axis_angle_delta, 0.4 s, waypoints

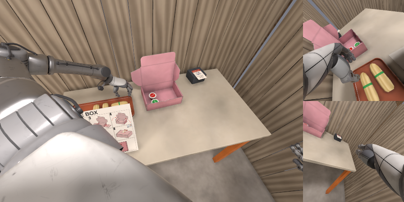R 497 -298 1041, 30 17 -94, 82 47 34, 36, tips 30 105 101, 29 152 109, 5 162 115, -19 157 105. L 443 558 911, 0 0 -100, -81 59 0, 52, tips 13 -18 134, 25 -85 136, 6 -86 135, -11 -86 131. Base. Head 39 52. Camera 112 49 1583, 48 39 -79, 63 -78 0

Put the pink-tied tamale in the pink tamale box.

right position: 0.0 0.0 0.0; gripper: 3.6; thumb: 0.0 0.0 -0.1; index: 0.0 0.3 -0.4; middle: 0.0 0.4 -0.5; ring: 0.0 0.0 0.1
left position: -12.8 7.4 -2.1; rotation: -0.07 0.39 -0.92 1.0; gripper: 5.4; thumb: 0.0 0.2 0.0; index: 0.0 0.0 0.0; middle: 0.0 0.0 0.0; ring: 0.0 0.0 0.0
base: 0.0 0.0 0.0
